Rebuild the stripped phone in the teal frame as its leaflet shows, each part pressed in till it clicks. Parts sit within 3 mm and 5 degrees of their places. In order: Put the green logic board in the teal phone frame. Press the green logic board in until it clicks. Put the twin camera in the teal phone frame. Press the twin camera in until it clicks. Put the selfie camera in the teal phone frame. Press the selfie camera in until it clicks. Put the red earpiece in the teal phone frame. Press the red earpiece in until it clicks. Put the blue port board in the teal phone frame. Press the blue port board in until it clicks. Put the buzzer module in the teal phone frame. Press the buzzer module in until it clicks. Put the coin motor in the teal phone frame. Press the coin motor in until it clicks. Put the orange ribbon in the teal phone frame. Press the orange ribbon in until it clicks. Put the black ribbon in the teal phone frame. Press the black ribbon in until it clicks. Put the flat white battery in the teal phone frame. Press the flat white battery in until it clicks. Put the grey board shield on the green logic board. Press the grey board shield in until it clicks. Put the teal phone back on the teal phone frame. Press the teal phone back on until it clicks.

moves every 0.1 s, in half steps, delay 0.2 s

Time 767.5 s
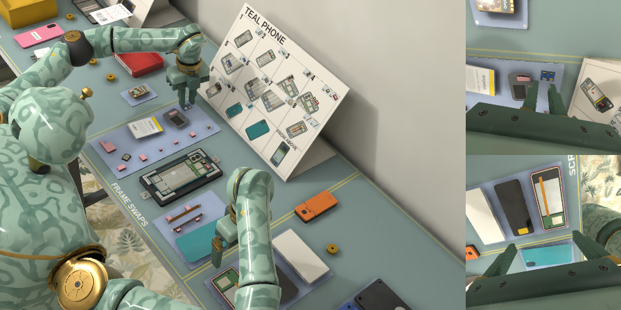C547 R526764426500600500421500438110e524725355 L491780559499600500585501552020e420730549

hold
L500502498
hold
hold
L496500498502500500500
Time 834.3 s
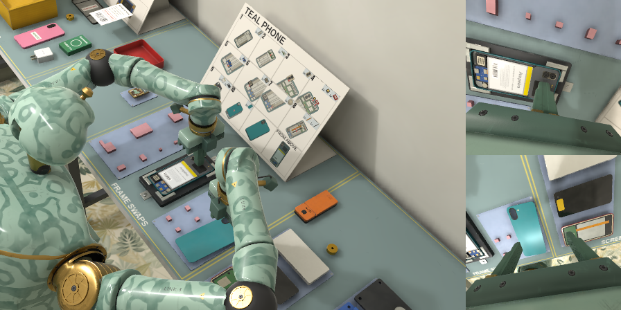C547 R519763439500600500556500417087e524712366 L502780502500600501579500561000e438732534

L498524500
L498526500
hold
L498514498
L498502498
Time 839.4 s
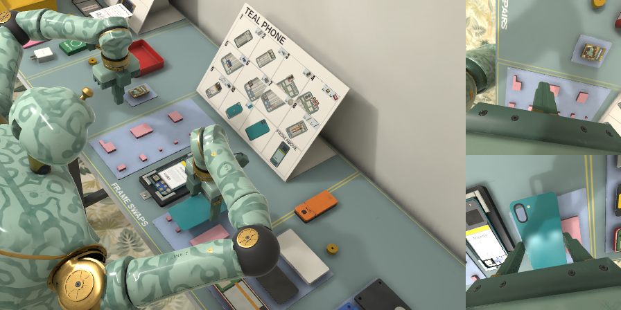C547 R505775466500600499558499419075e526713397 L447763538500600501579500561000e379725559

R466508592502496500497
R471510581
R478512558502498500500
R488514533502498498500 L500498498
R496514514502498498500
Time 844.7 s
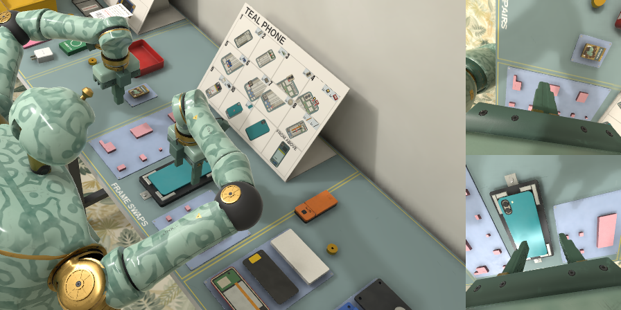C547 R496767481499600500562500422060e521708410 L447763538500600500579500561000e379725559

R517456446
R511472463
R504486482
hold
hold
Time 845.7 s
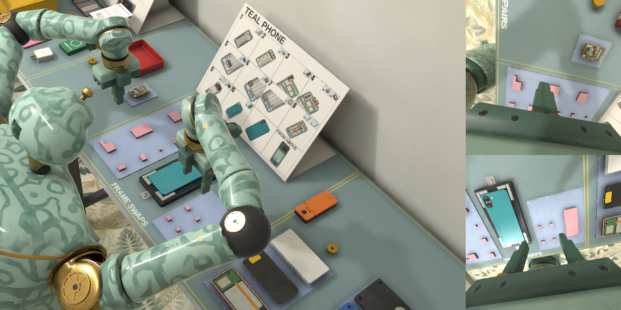C547 R500756467499600499562500422060e522703398 L447763538500600500579500561000e379725559

hold
hold
hold
hold
hold
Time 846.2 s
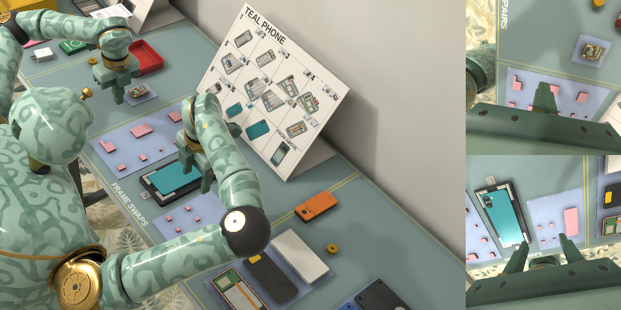C547 R500756467499600499562500422060e522703398 L447763538500600500579500561000e379725559

done
